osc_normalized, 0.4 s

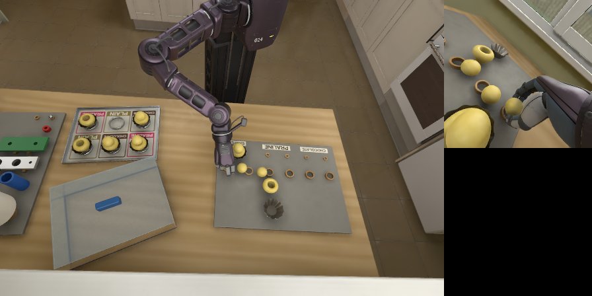R 501 -350 48, 10 6 -99, 94 -34 7, 30, tips 13 17 104, 20 60 105, 6 59 105, -8 33 52, -18 33 47. Base. Camera 754 -566 770, -40 28 -87, 46 89 7

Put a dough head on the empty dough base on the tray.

[-0.103, -0.145, 0.400, 0.002, -0.001, -0.183, 0.63, -0.009, 0.002, 0.004, 0.000, 0.000, 0.000, 0.000, 0.000, 0.000, 0.000, 0.000, 0.000, -0.001, 0.007, -0.003, 0.000, 0.000, 0.000]
